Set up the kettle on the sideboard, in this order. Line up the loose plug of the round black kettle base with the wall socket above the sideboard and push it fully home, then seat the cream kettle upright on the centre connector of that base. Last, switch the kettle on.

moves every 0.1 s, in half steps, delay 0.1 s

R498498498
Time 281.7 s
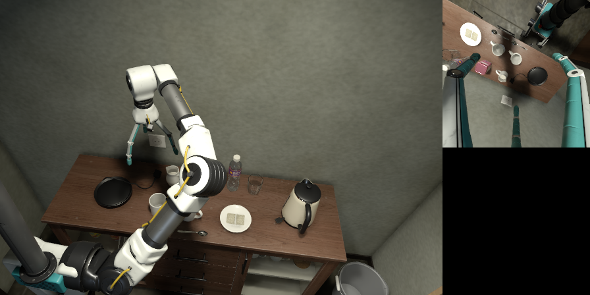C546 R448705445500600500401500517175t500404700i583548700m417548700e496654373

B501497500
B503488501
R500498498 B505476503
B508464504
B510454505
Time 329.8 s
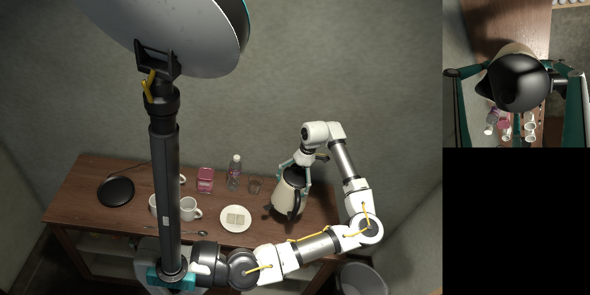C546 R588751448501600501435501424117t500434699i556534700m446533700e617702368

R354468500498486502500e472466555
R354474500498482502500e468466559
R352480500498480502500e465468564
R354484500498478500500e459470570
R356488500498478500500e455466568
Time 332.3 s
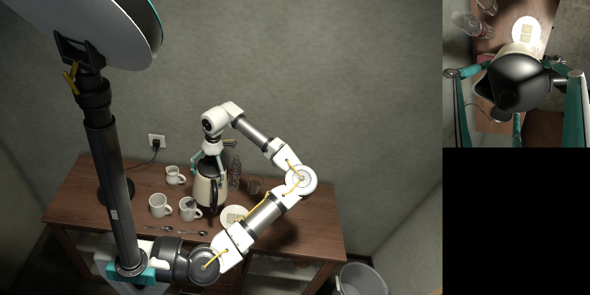C546 R497748453500600500455500410117t500434699i556533700m445532700e560689398

B499563500
R504490496 B499561500
B500557500
B500550500
B499541500
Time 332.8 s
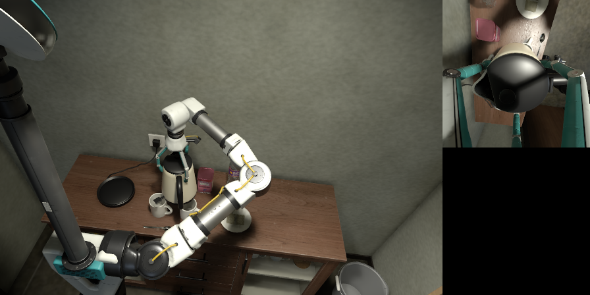C546 R464748456500600500456500410117t500434699i556533700m445532700e530690400

B499532500
B500521500
B500510500
hold
hold
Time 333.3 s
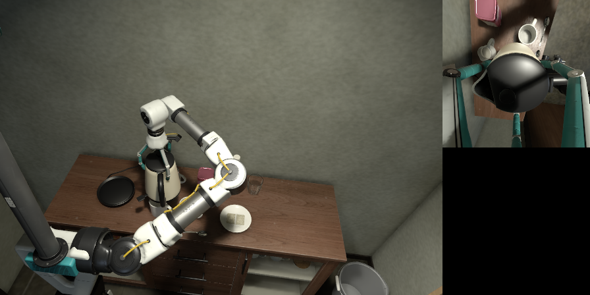C546 R451748457500600500455500410117t500434699i556533700m445532700e520690400

hold
hold
hold
R482488499 B500500500
R472490503
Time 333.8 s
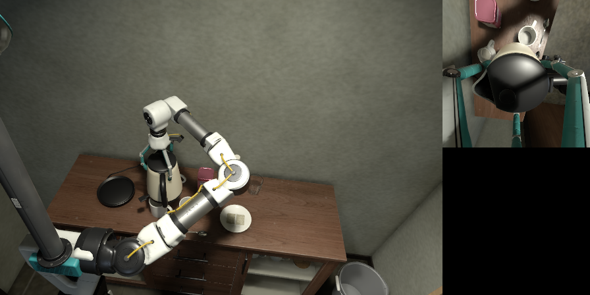C546 R453748457500600500455499410117t500434699i556533700m445532700e520690401

R454492508i441459484
R433494515
R405498522
R383500527
R369500532e417480574
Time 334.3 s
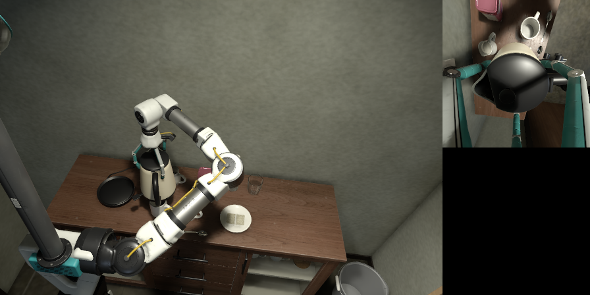C546 R444749460500600499455500410117t500434699i556533700m446532700e514688407

R363502532e405482576
R361504532e399484572
R361506532e393490571
R363510534e391496567
R365518532502500500500m559459483e389504563
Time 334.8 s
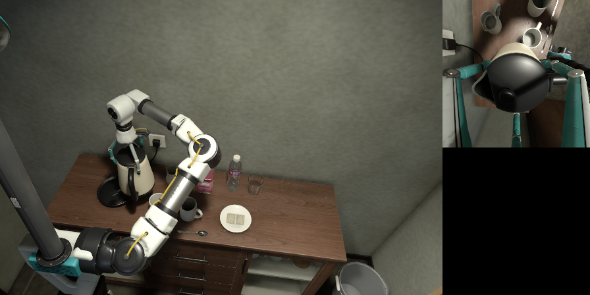C546 R415752468500600499455499410117t500434699i556533700m445532700e489684426

R375536529e396514556
R387552525e404526552
R411562520e426530541
R433562515500500500500e443532532
R456548508e461528524
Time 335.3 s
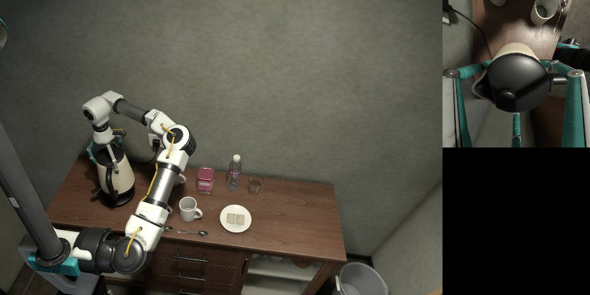C546 R393762473501600500456500410117t500434699i556533700m445532700e473687435

R472532503e479522515
R484514501e488514508
Re492506504
R496492496t500553493i442459485m559459484
hold
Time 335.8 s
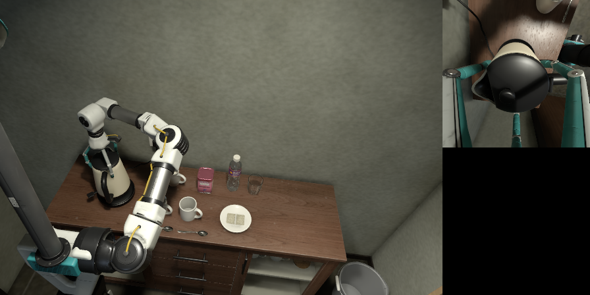C546 R387770475500600500455500410117t500434699i556533700m445532700e468691438

hold
hold
hold
hold
hold
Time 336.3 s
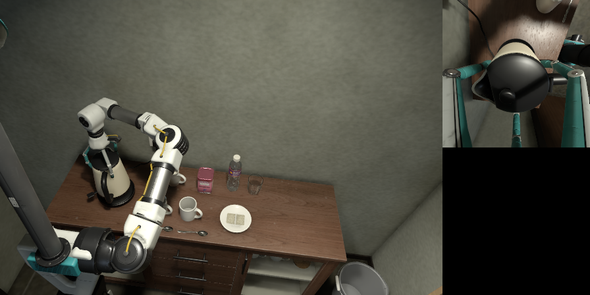C546 R387770475500600500455500410117t500434699i556533700m445532700e468691438

R502498496
R504510496
R508522496
R508528496
R506528496498500500500
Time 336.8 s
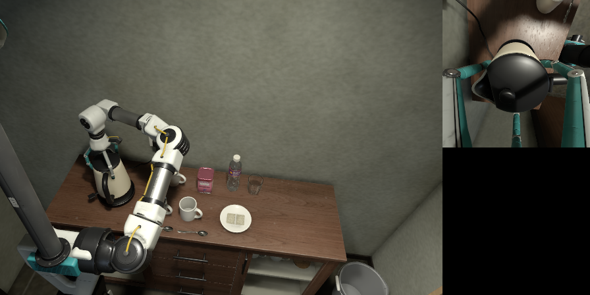C546 R389774475501600500456500410117t500434699i556533700m445532700e469693438

R502524496
R500516496
R498510496
hold
R498500496
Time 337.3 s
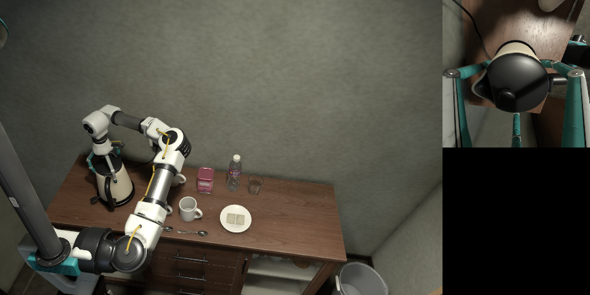C546 R389779475500600500456500410117t500434699i556533700m445532700e470695439

hold
hold
R498504496t500527499i470479497m531478497
R498500496t500501500i500500501m500500501
Rt500499500i501501500m499501500
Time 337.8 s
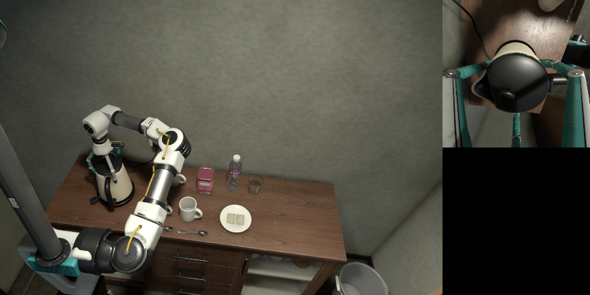C546 R389779475500600499456499410118t500433699i556533700m445532700e470695439

Rt500499500i501501500m499501500
Rt500499500i501501500m499501500
R498498498t500499500i502501500m499501500
Rt500498501i503502500m497502500
Rt500498501i501501500m498501500
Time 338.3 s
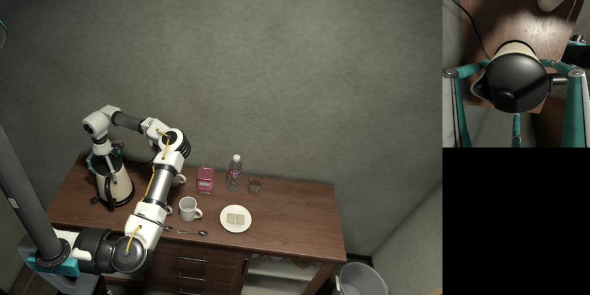C546 R389779474500600499456499410124t500429698i559534700m442534700e470695439

Rm498501500
Rt500501500
R498498500t500502500i501500500m499500500
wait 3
R498488498t500498501i502501500m497502500
R496476498t500492501i507504500m492505500
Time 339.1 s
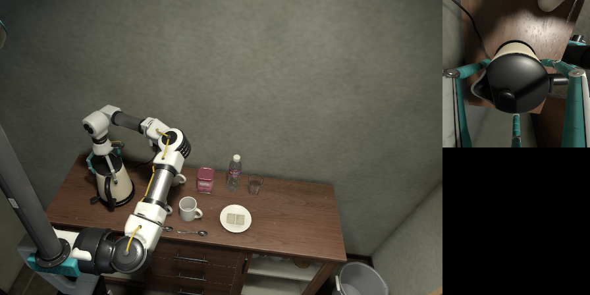C546 R389779475500600499456499410128t500429699i561535700m440535700e470696439

R496452498t500490500i509505500m490505500
R498428498
R498400498
R494380496502502500500
R475378479500508500500
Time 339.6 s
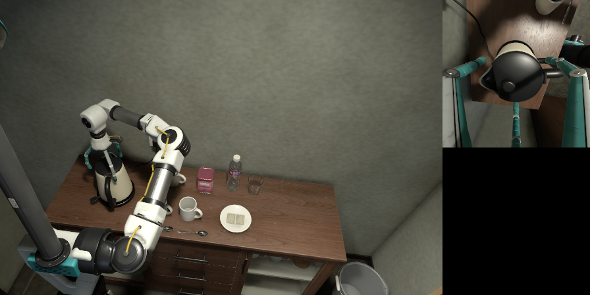C546 R389770475500600499455499410149t500419699i570540700m430540700e470691438

R452390462500514498500
R423424439500522498500e445446486
R403456424500530498500
R390482413500534500500
R386494409500536500500
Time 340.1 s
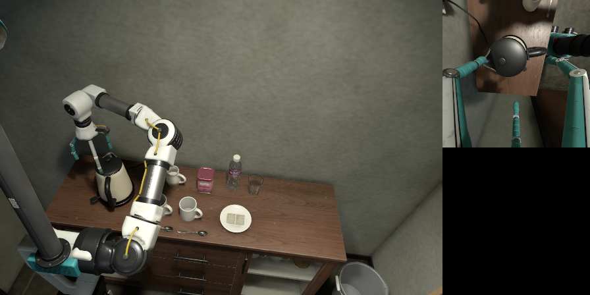C546 R379751467501600500446500416149t500419699i570540700m430540700e462680434

R384500407500536500500
R388508409500534500500
R398534418500532502500
R415566432500528502500
R444602454
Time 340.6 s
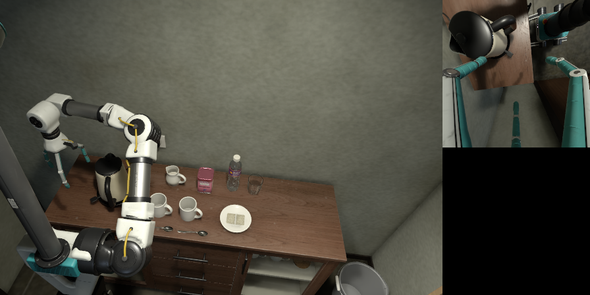C546 R355753448501600500426501433149t500419699i570540700m430540700e441675433

R469624473500510500500
R490636488
R498640496
R502642500
R504638500
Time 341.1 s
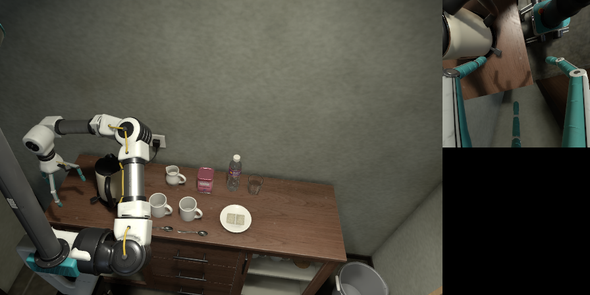C546 R350775444501600500422501438150t500419699i570540700m430540700e436683437

R504624500
R502606500
R502578500
R500554498
R500530498
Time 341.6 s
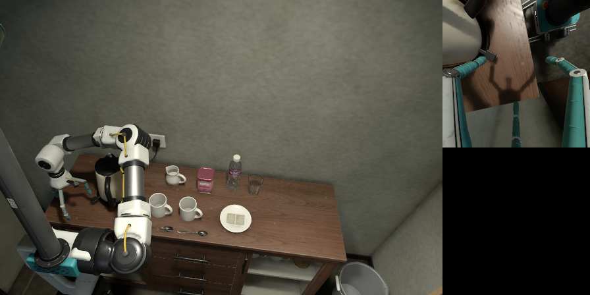C546 R351801445501600500422500438150t500419699i570540700m430540700e434696442

hold
hold
hold
hold
R500504498
R502512496
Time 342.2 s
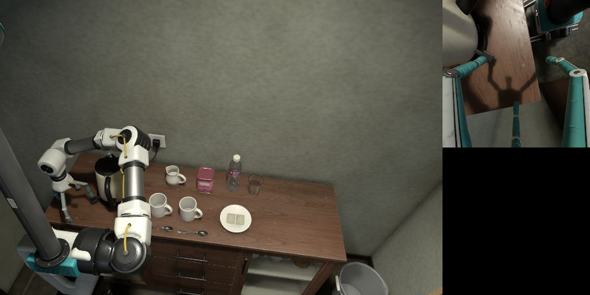C546 R351804444501600500422500438150t500419699i570540700m430540700e433697442

R502522496
R502530494
R500532496
R500532496
R500526498
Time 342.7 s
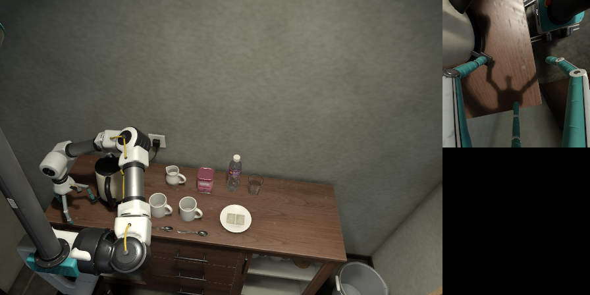C546 R352808444501600500422501438150t500419699i570540700m430540700e433699443

R500520498
hold
hold
hold
R498496498
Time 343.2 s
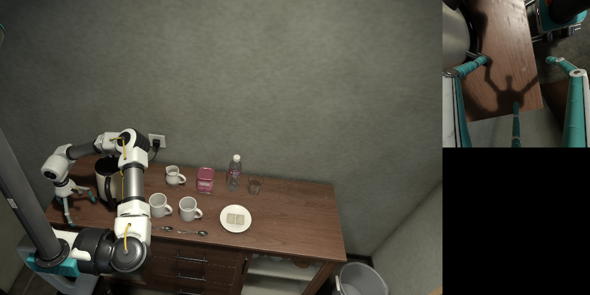C546 R352812444501600500422501438150t500418699i570540700m430540700e432701443

R498484498
R496464496t500501500
R494440494t500497500i503502499m497502499
R490416490t500491500i508505499m492505499
R488398489t500486500i512507500m488507500
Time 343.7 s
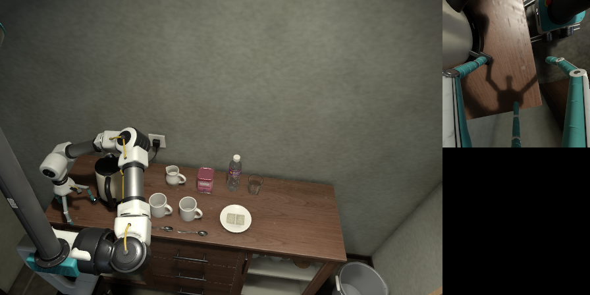C546 R352807444501600500422501438151t500418699i571541700m429541700e433699442

R486384489i510506500m491506500
R485376487t500495500m496503500
R485374487
R485378487
R485392487
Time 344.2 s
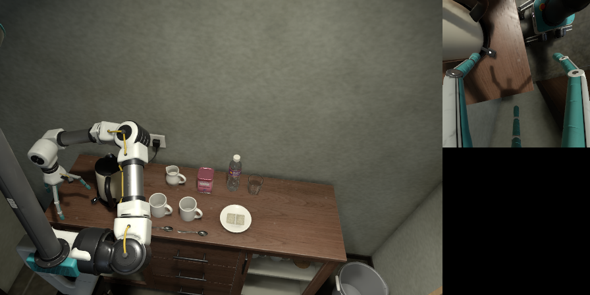C546 R349785442501600500422501438175t500403699i584549699m417548699e434688439

R488410489500500500500
R492434492
R494454494
R496474496
hold
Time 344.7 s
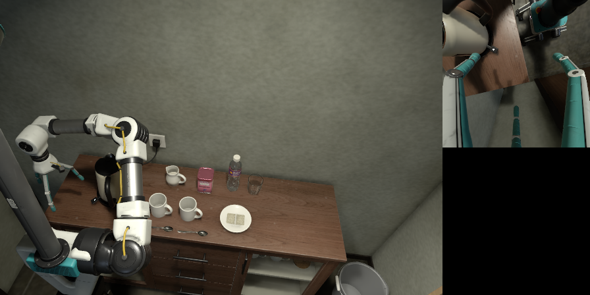C546 R347768440500600500422500438175t500403699i584549699m417548699e435680435

hold
hold
hold
hold
hold
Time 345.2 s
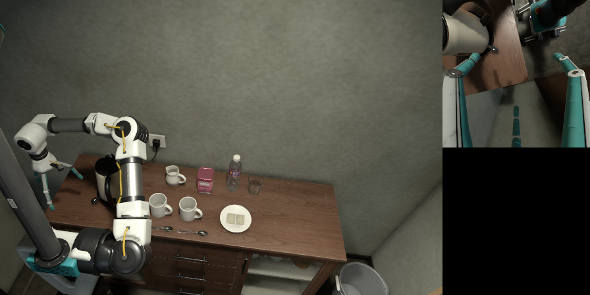C546 R347767440500600500422500438175t500403699i584549699m417548699e435679435

hold
hold
hold
hold
hold
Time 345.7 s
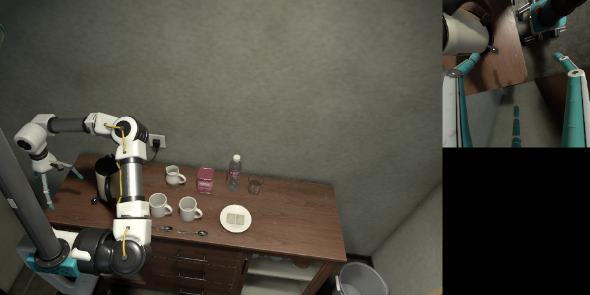C546 R347767440500600500422500438175t500403699i584549699m417548699e434679435

done
